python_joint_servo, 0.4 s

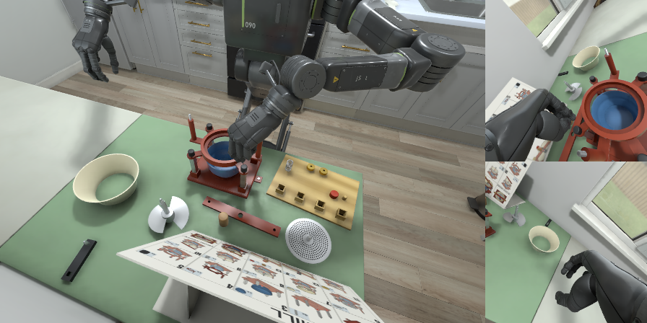R joints 122 89 -111 125 71 -66 41, 413 -373 231, 0 0 -100, 100 -1 0, 34, tips 15 22 124, 24 71 125, 7 71 125, -10 40 66, -22 39 60. L joints 84 42 -84 102 70 -51 20, 524 84 165, 6 -5 -100, -71 70 -7, 0, tips 15 -48 120, 27 -51 126, 4 -49 125, -10 -41 60, -21 -41 54. Torso joints 271. Base. Camera 866 191 562, -62 -19 -76, -32 95 3
right.servo_j([2.123, 1.545, -1.941, 2.182, 1.243, -1.157, 0.718])
right.gripper.move(0.034)
right.move_thumb(0.015, 0.022, 0.124)
right.move_index(0.024, 0.071, 0.125)
right.move_middle(0.007, 0.071, 0.125)
right.move_ring(-0.010, 0.040, 0.066)
right.move_little(-0.022, 0.039, 0.060)
left.servo_j([1.464, 0.740, -1.472, 1.787, 1.224, -0.894, 0.341])
left.gripper.move(0.000)
left.move_thumb(0.015, -0.048, 0.120)
left.move_index(0.027, -0.051, 0.126)
left.move_middle(0.004, -0.049, 0.125)
left.move_ring(-0.010, -0.041, 0.060)
left.move_little(-0.021, -0.041, 0.054)
torso.move(0.271)
base.move(0.000, 0.000, 0.000)

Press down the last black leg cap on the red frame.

right.move_little(-0.021, 0.039, 0.059)
left.servo_j([1.448, 0.755, -1.474, 1.779, 1.236, -0.876, 0.302])
left.move_thumb(0.012, -0.046, 0.121)
left.move_index(0.027, -0.052, 0.126)
left.move_middle(0.004, -0.052, 0.126)
